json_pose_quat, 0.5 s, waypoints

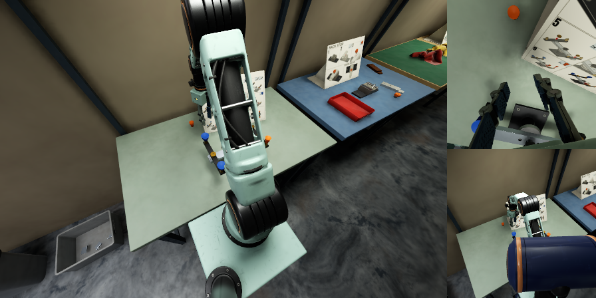R 556 -87 158, 0 -1 -100, 52 -85 1, 50. Base. Head -27 55. Camera -16 102 719, 51 -26 -82, -46 -89 0
{"arm": {"position": [0.556, -0.087, 0.158], "rotation": [0.003, 0.963, 0.269, -0.003], "gripper": 0.050}, "base": [0.000, 0.000, 0.000], "head": [-0.474, 0.960]}

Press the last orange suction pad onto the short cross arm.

{"arm": {"position": [0.654, -0.021, 0.115], "rotation": [0.001, 0.907, 0.420, 0.001]}, "head": [-0.473, 0.960]}
